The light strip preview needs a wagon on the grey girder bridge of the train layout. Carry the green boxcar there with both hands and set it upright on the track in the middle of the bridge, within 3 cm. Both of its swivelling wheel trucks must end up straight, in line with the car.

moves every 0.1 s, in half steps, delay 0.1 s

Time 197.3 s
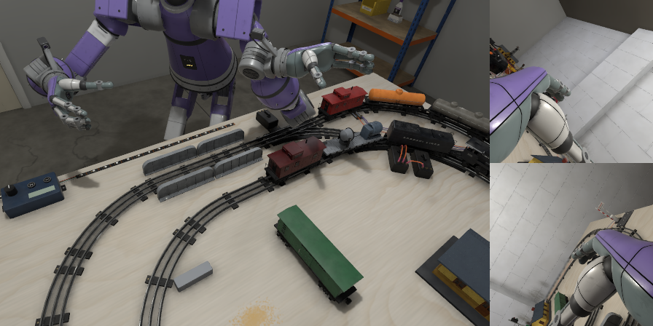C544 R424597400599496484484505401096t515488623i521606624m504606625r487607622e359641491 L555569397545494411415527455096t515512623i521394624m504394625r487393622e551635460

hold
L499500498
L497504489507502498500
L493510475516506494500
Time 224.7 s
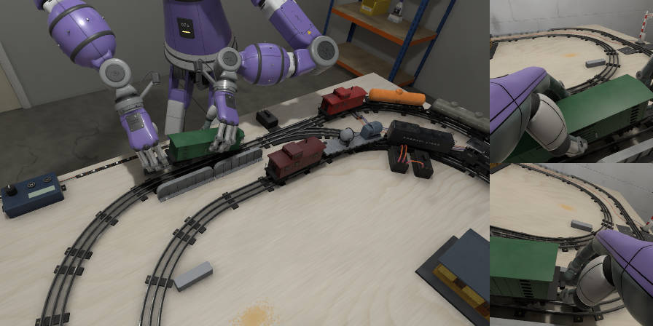C544 R457636396527596504532495405015t515532624i521561625m504562626r487562622e389546453 L485635414458584466449509585046t514485624i521423625m504424625r487424622e563599479

hold
hold
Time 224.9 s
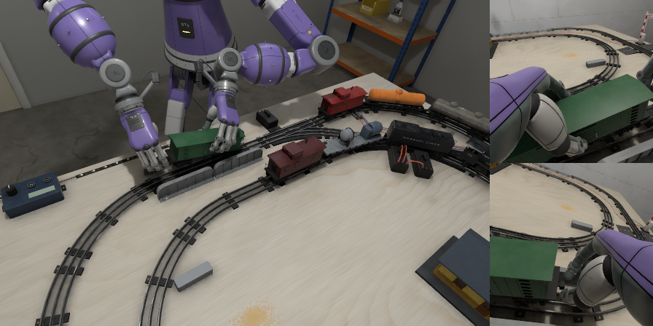C544 R457636396527596504532494405015t515532624i521561625m504562626r487562622e389546453 L485635414458584466449509585046t514485624i521423625m504424625r487424622e563599479

hold
Lt503472494m500508498
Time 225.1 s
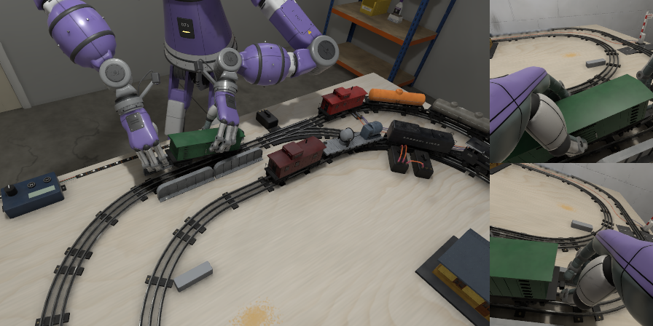C544 R457636396527596504532495405015t515532624i521561625m504562626r487562622e389546453 L485635414458584466449509585046t514485624i521423625m504424625r487424622e563599479

hold
hold
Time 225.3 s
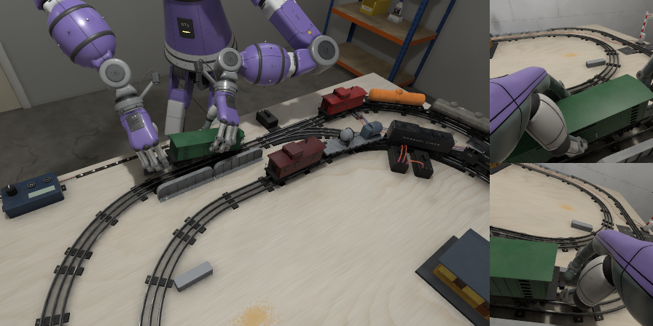C544 R457636396527596504532495405015t515532624i521561625m504562626r487562622e389546453 L485635414458584466449509585046t515485624i521423625m504424625r487425622e563599479

hold
hold
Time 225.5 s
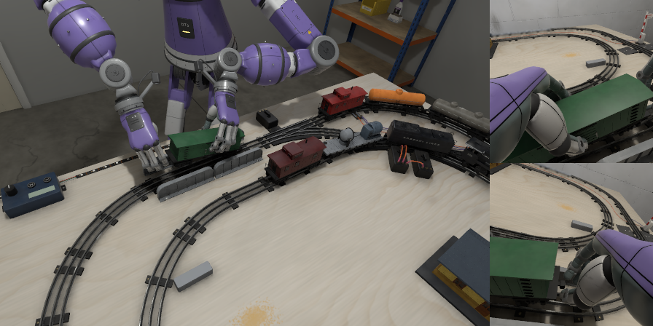C544 R457636396527596504532495405015t515532624i521561625m504562626r487562622e389546453 L485635414458584466449509585046t515485624i521423625m504424625r487425622e563599479

hold
hold
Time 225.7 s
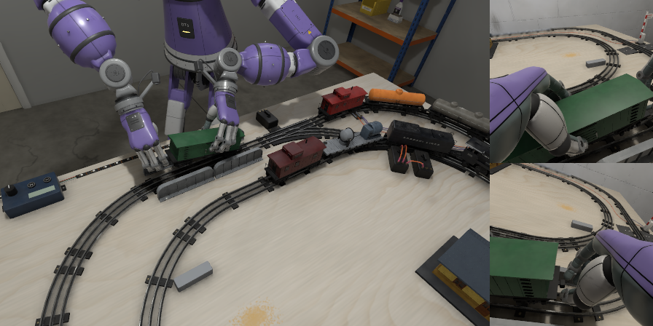C544 R457636396527596504532495405015t515532624i521561625m504562626r487562622e389546453 L485635414458584466449509585046t515485624i521423625m504424625r487425622e563599479

hold
hold
